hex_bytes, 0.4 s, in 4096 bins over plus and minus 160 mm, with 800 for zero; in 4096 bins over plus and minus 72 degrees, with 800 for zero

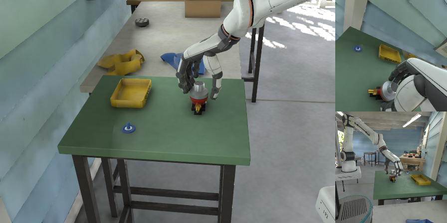R 79 539 954, 1 100 -2, -83 2 56, 72, tips 21 19 177, 30 113 178, 5 113 178, -18 114 173, -39 117 155. Camera 1458, -2 54 84, 100 4 0

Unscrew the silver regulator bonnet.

8058027FB7FC8049D078A800800800800800800800800800800800800800800800
